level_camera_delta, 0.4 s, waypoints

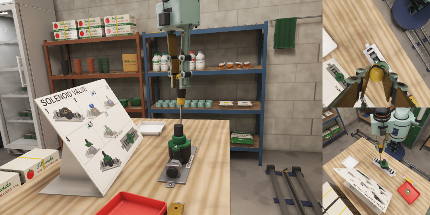R 55 96 763, -1 100 0, 54 1 -84, 32. Camera 362, -1 23 97, 100 6 0

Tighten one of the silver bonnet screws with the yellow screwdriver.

R500500500500424499469
